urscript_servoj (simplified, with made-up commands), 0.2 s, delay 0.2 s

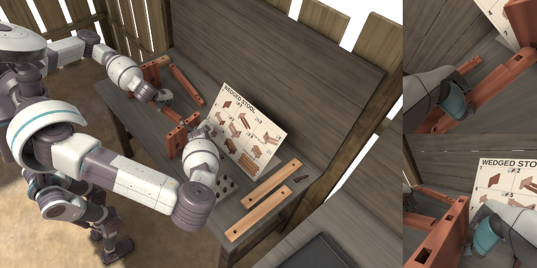R joints 87 62 -104 112 45 -22 75, 623 -169 86, -7 49 -87, 99 15 0, 27, tips 22 25 153, 22 90 155, 9 55 92. L joints 79 36 -93 119 27 -100 87, 584 80 91, -4 25 -97, -99 -16 0, 19, tips 22 -37 153, 30 -77 155, 6 -77 154. Torso joints 532. Base. Camera 53 -946 1323, 37 48 -79, 79 -61 0
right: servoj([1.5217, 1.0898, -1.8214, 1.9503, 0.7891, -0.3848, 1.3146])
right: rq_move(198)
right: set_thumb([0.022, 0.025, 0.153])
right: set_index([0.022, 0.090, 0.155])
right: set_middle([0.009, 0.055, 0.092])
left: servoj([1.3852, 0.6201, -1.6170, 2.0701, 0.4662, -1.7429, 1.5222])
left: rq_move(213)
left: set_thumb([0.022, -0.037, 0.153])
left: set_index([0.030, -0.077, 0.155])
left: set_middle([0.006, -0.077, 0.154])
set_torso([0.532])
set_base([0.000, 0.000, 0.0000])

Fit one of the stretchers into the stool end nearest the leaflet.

right: servoj([1.5107, 1.0843, -1.8116, 1.9513, 0.7745, -0.3910, 1.3273])
right: set_index([0.022, 0.091, 0.155])
right: set_middle([0.009, 0.054, 0.092])
left: servoj([1.3849, 0.6117, -1.6163, 2.0675, 0.4648, -1.7433, 1.5177])
left: rq_move(245)
left: set_thumb([0.025, -0.074, 0.138])
left: set_index([0.029, -0.052, 0.145])
left: set_middle([0.007, -0.063, 0.148])
set_base([0.000, 0.000, 0.0003])
